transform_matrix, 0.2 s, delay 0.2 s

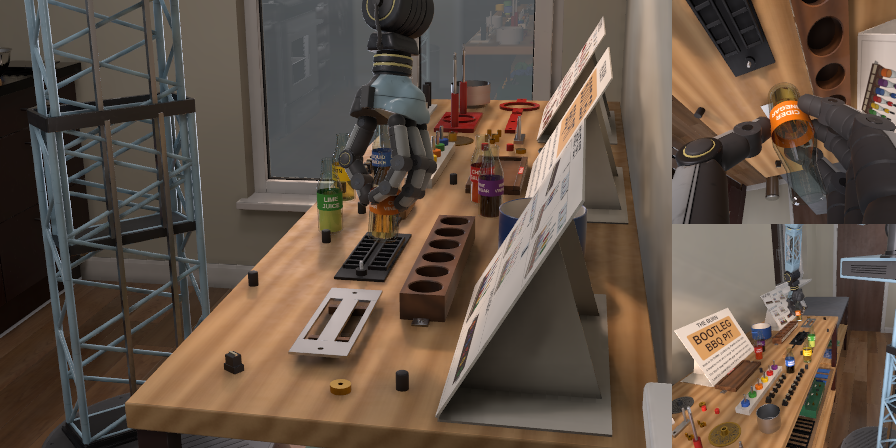R 762 94 150, 17 -25 -95, 93 35 7, 37, tips 0 -23 173, 30 23 177, 0 37 179, -30 12 173. Base. Camera 1930 -724 546, -81 51 -30, 54 84 -3
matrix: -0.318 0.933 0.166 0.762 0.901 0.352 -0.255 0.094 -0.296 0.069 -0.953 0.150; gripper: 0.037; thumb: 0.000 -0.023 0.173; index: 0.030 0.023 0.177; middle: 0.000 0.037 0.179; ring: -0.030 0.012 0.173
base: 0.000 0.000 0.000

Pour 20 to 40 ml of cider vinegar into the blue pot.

matrix: -0.282 0.947 0.156 0.777 0.930 0.310 -0.199 0.204 -0.237 0.089 -0.967 0.171; gripper: 0.022; thumb: 0.000 0.009 0.158; index: 0.030 0.001 0.168; middle: 0.000 -0.003 0.166; ring: -0.030 0.010 0.173
